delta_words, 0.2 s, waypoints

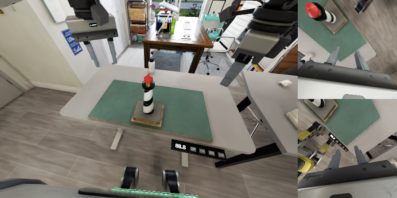R 233 178 238, 0 100 1, 66 0 75, 43. L -148 171 322, 0 100 0, -91 0 -41, 48. Base. Head 4 49. Camera 469, 0 75 66, 100 0 0

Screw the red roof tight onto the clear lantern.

done
